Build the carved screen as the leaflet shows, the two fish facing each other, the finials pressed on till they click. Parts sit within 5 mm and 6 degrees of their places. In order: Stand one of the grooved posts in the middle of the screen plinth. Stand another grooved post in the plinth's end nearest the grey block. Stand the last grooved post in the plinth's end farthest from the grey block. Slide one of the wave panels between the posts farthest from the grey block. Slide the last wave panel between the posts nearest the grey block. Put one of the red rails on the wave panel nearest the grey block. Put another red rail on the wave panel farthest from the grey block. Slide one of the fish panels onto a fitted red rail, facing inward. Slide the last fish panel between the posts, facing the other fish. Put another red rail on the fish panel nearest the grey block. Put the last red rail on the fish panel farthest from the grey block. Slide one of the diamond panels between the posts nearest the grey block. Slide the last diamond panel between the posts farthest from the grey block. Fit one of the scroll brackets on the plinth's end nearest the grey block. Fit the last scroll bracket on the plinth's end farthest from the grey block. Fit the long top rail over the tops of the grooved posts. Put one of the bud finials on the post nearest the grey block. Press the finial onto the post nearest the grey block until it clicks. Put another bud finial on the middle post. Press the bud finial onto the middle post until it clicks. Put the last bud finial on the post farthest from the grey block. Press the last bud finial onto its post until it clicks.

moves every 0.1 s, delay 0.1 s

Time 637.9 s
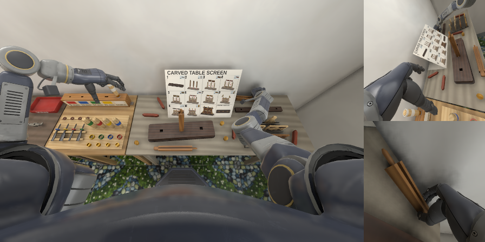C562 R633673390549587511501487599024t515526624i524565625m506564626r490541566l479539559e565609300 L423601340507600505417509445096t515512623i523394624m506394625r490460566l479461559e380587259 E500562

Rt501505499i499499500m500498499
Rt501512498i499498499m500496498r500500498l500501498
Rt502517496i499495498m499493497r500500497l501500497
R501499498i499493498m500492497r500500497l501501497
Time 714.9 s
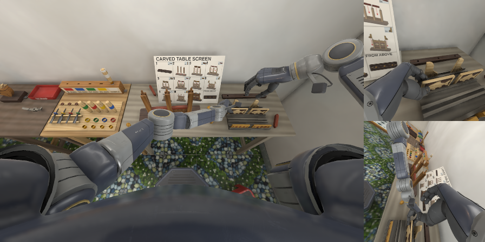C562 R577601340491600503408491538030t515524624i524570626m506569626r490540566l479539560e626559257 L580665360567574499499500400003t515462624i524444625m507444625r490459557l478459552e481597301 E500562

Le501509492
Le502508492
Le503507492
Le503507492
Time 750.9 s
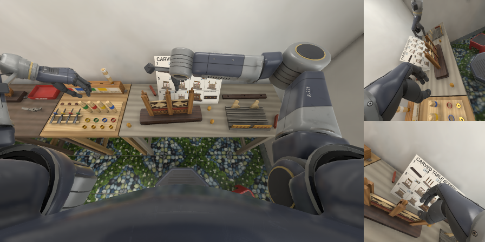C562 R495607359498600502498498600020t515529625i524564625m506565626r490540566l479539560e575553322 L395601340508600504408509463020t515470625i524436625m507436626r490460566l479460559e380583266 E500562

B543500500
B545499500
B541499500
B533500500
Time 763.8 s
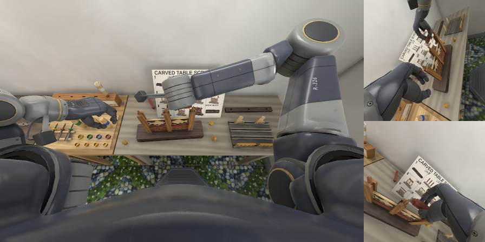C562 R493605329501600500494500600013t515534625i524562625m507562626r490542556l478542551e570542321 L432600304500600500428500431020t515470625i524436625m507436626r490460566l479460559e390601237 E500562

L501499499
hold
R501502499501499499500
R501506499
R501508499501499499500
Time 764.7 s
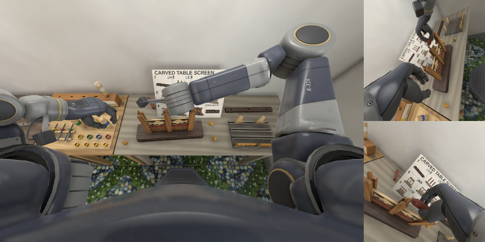C562 R493611329503600502492498600013t515534625i524562625m507562626r490542556l478542551e568546322 L432600305500600500428500431020t515470625i524436625m507436626r490460566l479461559e390601237 E500562

R501514499e497505501
R501510499
R501506499
R501503498
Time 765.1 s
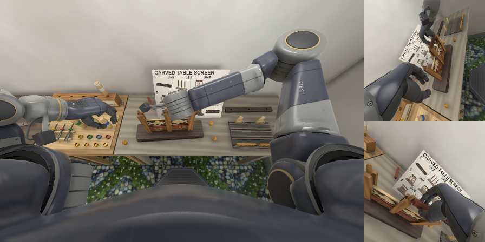C562 R493617329502600502492498600013t515534625i524562625m507562626r490542556l478542551e568548322 L432600305500600500428500431020t515470625i524436625m507436626r490460566l479461559e390601237 E500562

hold
hold
hold
R501516499
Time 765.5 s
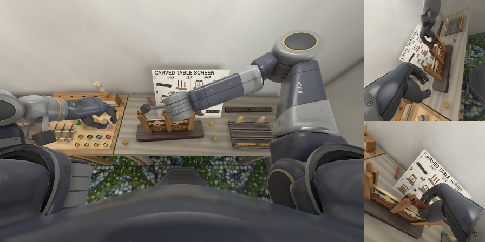C562 R493617329502600502492498600013t515534625i524562625m507562626r490542556l478542551e567548322 L432600305500600500428500431020t515470625i524436625m507436626r490460566l479460559e390601237 E500562

R501531499t500515495m499491496r500501500
R501529499e497515502
R501519499e496508501
R501511499
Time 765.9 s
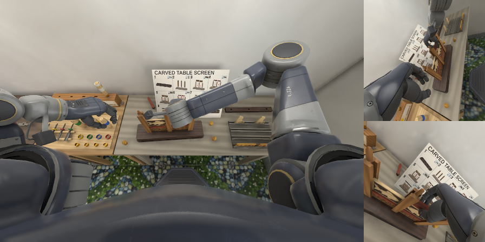C562 R493629329503600502492498600013t515534625i524562625m506562625r490543556l478542551e566554323 L432600305500600500428500431020t515470625i524436625m507436626r490460566l479460559e390601237 E500562

R501506498
R501502499
hold
hold
Rt500508498i499497499m500496498 L504500522500502500500t500503500i500497500m500497500
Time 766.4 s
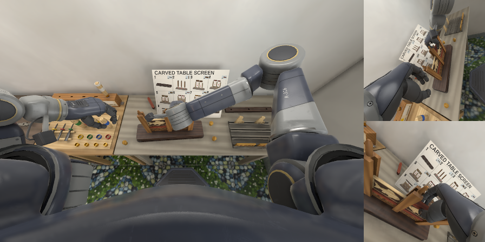C562 R493631329502600502492498600013t515534625i524562625m506561625r490543556l478542551e565555323 L432600305500600500428500431020t515470625i524436625m507436626r490460566l479461559e390601237 E500562

Rt499500500i500499500m500499500 L507501545500504500500e484485542
R501500500t500499500i500501500m500501500 L509502554500505500500e486482549
R501496500t500498500i500503500m500503500 L509502554501505500500e492484548
R501480498t500497500i500504500m500504500 L509501553501505500500e497485547
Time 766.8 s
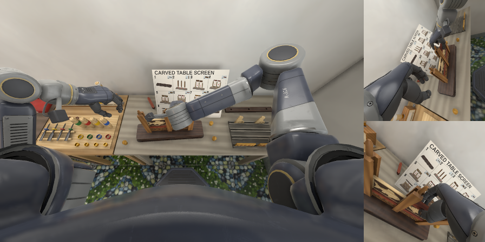C562 R493631329503600502492498600016t514531625i524563625m506563626r490543556l478542551e566555323 L434601323500600499424499435025t514473625i524433625m507433626r490460566l479460559e384594256 E500562

R501462498t500492500i500507500m500507500r500499502l500499501 L508501552501505500500e501485547
R502455498t501493500i500504500m500505500r500500504l501497503 L508501552501505500500e505485546
R502456498500499500500t501496499r500499504l500499504 L508501553501505500500e508484545
R507462500500497500500r500497504l500499503 L508501553501505500500e511484543
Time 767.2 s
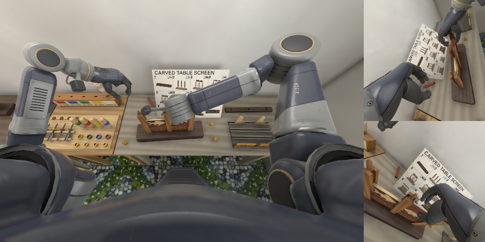C562 R494617328502600502492498600029t514525625i524569625m506569626r490543558l478540552e568548322 L437602343500600499419500441025t514473625i524433625m507433626r490460566l479460559e385589271 E500562

R515470501500495500500r500497504l500501504 L508502553501505500500e515484543
R528481503501490501500r500499505 L509503551502505500500e518485540
R540490504501486501500 L508505548502505500500e520485537
R547495504500483501500l500500501 L507509542501504501500
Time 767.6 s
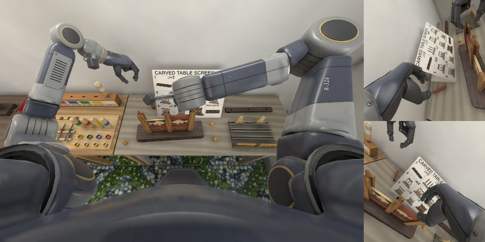C563 R502604329502600503481497598030t515524624i524569625m506570625r490540565l478541557e587540314 L441604369501600499415500448025t514473625i524433625m507433626r490460566l479461559e394581293 E500562

R549496504501482502500 L506514534501503501500
R550497504501481502500l500499501 L504526520
R551498505500481501500e559518431 L501538507
R550498505500481501500e544520432 L499543500
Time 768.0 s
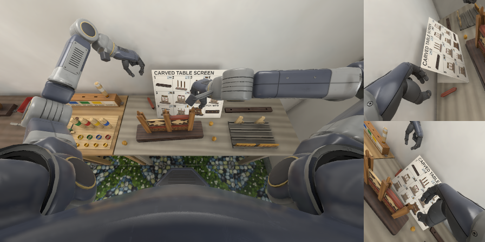C563 R520603331499600504458496591030t515524624i524569625m506570625r490540566l478540558e609542295 L442611381500600499413499451025t514473625i524433625m507433626r490460566l479460559e398580300 E500562

R549498506501481501500l501500501 L499542499
R549498507502482501500 L500541499
R550498507502482501500l501499501 L500542499e507515496
R550498507501481501500 L502541499e507513497
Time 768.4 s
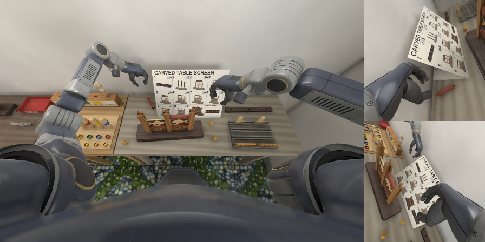C562 R542602334496600504435495576030t515524624i524569625m506570625r490540566l479540559e625549268 L442629382500600500413500451025t514473625i524433625m507433626r490460566l479460559e402589298 E500562

R550498505501480501500 L503540499e510514498
R550498505501479501500 L504537499e511514499
R549498505501480500500 L505533498e510511499
R541498504501483500500 L507530496
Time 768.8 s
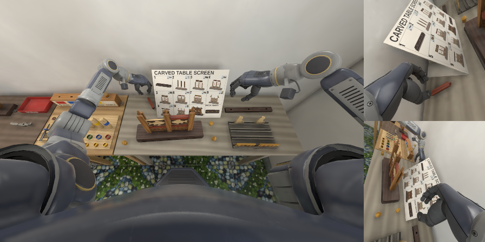C562 R566601338492600504415491551030t515524624i524569625m506570625r490540566l479539560e627563256 L444649382500600500413500451025t514473625i524433625m507433626r490460566l479461559e406596296 E500562

R530499503501487500500 L507527493
R516499501500493500500 L507522492
R505499499 L506515493
R500499499500499499500 L504508495
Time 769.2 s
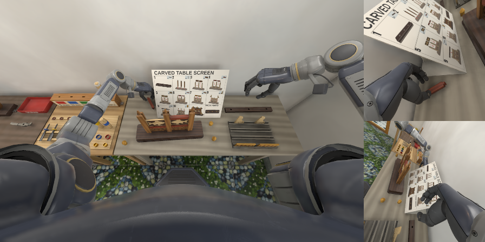C562 R577601339490599503408490538030t515524624i524569625m506570625r490540566l479539560e626565257 L446660380500600500413500451025t514473625i524433625m507433626r490460566l479460559e408600294 E500562

hold
hold
R499500499
hold
hold
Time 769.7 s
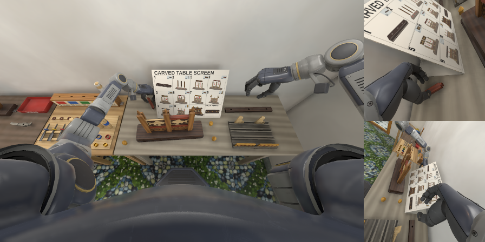C562 R578601339491600503408491537030t515524624i524569625m506570625r490540566l479539560e626565257 L448662379500600500413500451025t514473625i524433625m507433626r490460566l479461559e409601294 E500562

hold
R498499499 L499499499
hold
L499499499
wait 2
L499510498500501499500
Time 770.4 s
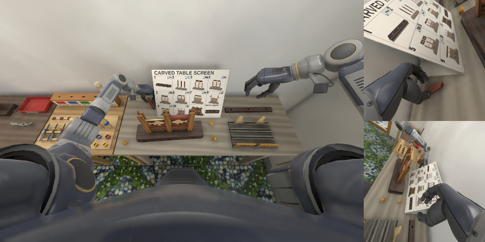C562 R577601339491600503408491537030t515524624i524569625m506570625r490540566l479539560e626565258 L447662379500600500413500451025t514473625i524433625m507433626r490460566l479461559e409601294 E500562

L499521498
L500523498
L500520499t501494500i500504500m500505500
L500515499m500506500
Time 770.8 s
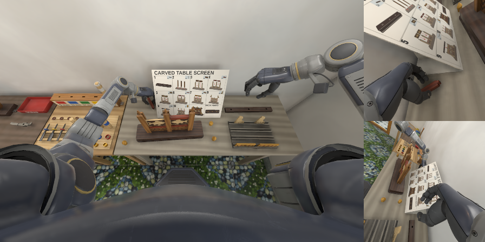C562 R577601339491600503408491537030t515524624i524569625m506570625r490540566l479539560e626565258 L447670378501600500412500452025t514473625i524433625m507433626r490460566l479460559e412603294 E500562

L499509499t500494500i500505500m500506500
L499504498t500495500i500505500m500506500
Lt500500499i500505500m500501499
Lt501495498i500501499m499503498
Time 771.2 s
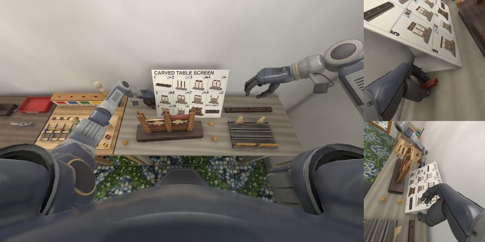C562 R577601339491600503408491537030t515524624i524569625m506570625r490540566l479539560e626565258 L447673378501600500412501452015t515469625i524438626m507439627r490460566l479461559e413604295 E500562

R499500499 Lt501489496i499502498m499505497r500499498l500500498
L500500499t502483495i499504498m499508497r500500497
Li499506498r500500497l500500497
Lt501486496r500500497
